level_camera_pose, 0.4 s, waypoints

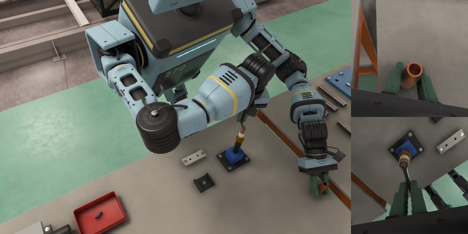R 226 674 553, 0 100 3, -100 0 -8, 8. L 502 846 373, 14 65 -74, -98 0 -19, 25. Base. Camera 1691, 1 77 63, 100 -2 0
R557669388500600503400500492008 L626712343514565426402500481025 B500500500

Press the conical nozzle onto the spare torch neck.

R556668388500600501401501487000 L626712343514565426402499481000
